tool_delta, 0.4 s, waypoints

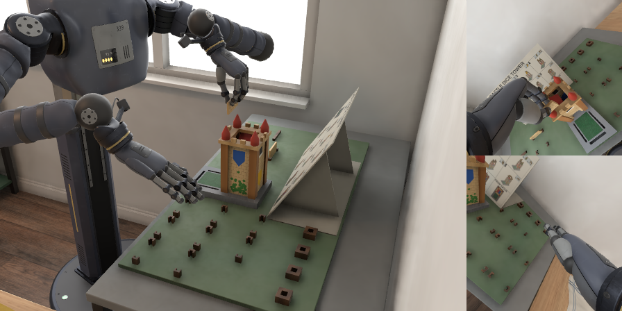R -162 569 851, 1 100 0, 98 -1 -17, 29, tips 56 104 74, 27 143 97, 4 154 102, -17 145 98, -40 123 86. L 1 491 1217, 1 100 0, -85 1 53, 1, tips 16 -39 124, 21 -56 126, 4 -54 124, -12 -51 122, -27 -52 109. Base. Camera 784, 1 48 88, 100 -2 0

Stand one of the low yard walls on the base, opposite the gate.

R500500500500500500501t500500500m500500500r500500500l500499501 L542570643499500500499t501486495i499509497m500502499r500502500l500500500 B500500500
